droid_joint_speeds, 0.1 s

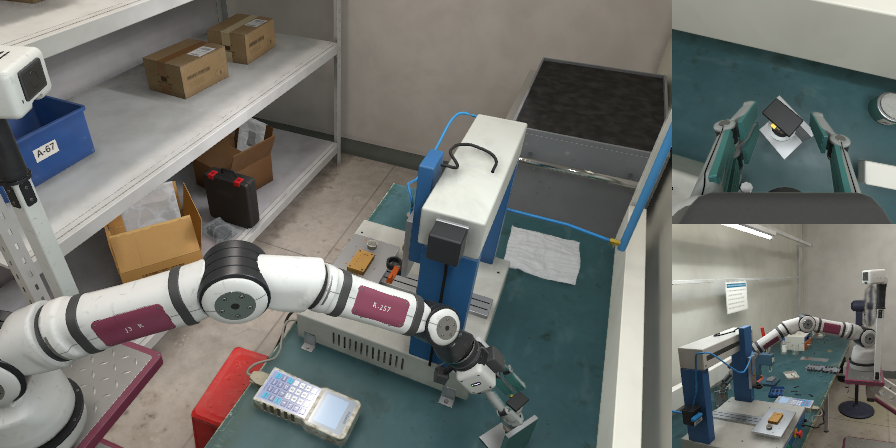R joints -30 68 1 52 -37 23 48, 1040 385 888, 66 13 -74, 20 -98 1, 60. Torso joints 405. Camera 953 -269 1753, -30 73 -61, 93 38 0

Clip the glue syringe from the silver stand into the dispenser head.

[0.00, 0.00, 0.00, 0.00, 0.00, 0.00, 0.00, 0.83, 0.000]
